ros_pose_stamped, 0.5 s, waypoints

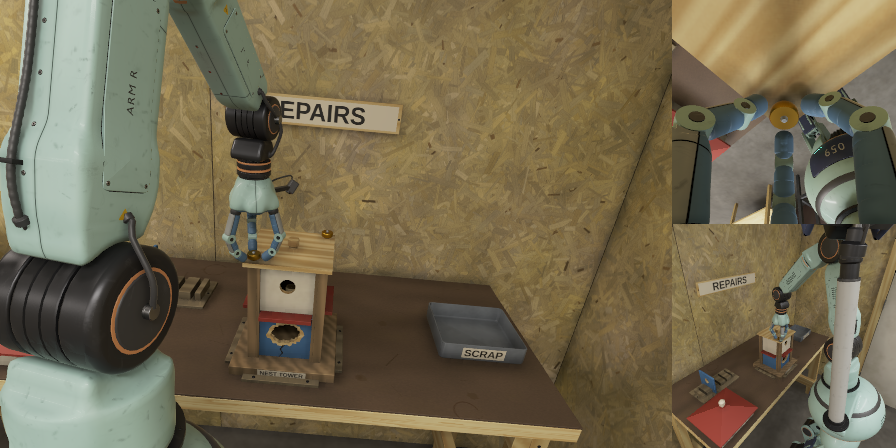R 334 -76 270, 0 0 -100, -96 -30 0, 33, tips 0 -24 147, 21 13 147, -21 12 146. Base. Camera -339 -224 610, 93 -1 -37, 3 -100 9
pose: {position: {x: 0.3345, y: -0.0761, z: 0.2698}, orientation: {x: 0.805, y: -0.593, z: 0.002, w: 0.001}}
gripper: {position: 0.0330}
thumb: {thumb_x: 0.0000, thumb_y: -0.0243, thumb_z: 0.1467}
index: {index_x: 0.0215, index_y: 0.0125, index_z: 0.1469}
middle: {middle_x: -0.0210, middle_y: 0.0121, middle_z: 0.1463}
base: {forward: 0.0000, left: 0.0000, turn_left: 0.000}

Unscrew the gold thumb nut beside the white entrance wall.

pose: {position: {x: 0.3345, y: -0.0762, z: 0.2688}, orientation: {x: 0.702, y: -0.712, z: 0.001, w: 0.001}}
gripper: {position: 0.0180}
thumb: {thumb_x: 0.0000, thumb_y: -0.0157, thumb_z: 0.1467}
index: {index_x: 0.0134, index_y: 0.0077, index_z: 0.1461}
middle: {middle_x: -0.0147, middle_y: 0.0089, middle_z: 0.1463}
base: {forward: 0.0001, left: 0.0000, turn_left: 0.000}
